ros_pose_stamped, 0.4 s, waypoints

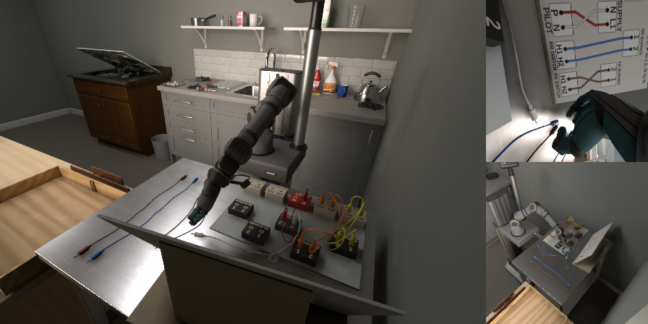R 641 72 169, 16 -56 -81, 96 28 -1, 11, tips 14 22 91, 14 56 91, 5 36 62. Base. Camera 1020 419 621, -77 -41 -49, -47 88 1
pose: {position: {x: 0.6412, y: 0.0723, z: 0.1692}, orientation: {x: 0.572, y: 0.762, z: -0.185, w: 0.242}}
gripper: {position: 0.0113}
thumb: {thumb_x: 0.0143, thumb_y: 0.0223, thumb_z: 0.0906}
index: {index_x: 0.0144, index_y: 0.0561, index_z: 0.0912}
middle: {middle_x: 0.0053, middle_y: 0.0362, middle_z: 0.0621}
base: {forward: 0.0000, left: 0.0000, turn_left: 0.000}

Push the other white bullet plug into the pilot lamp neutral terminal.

pose: {position: {x: 0.6439, y: 0.0685, z: 0.1460}, orientation: {x: 0.573, y: 0.752, z: -0.198, w: 0.261}}
gripper: {position: 0.0114}
thumb: {thumb_x: 0.0143, thumb_y: 0.0221, thumb_z: 0.0906}
index: {index_x: 0.0144, index_y: 0.0561, index_z: 0.0911}
middle: {middle_x: 0.0053, middle_y: 0.0362, middle_z: 0.0622}
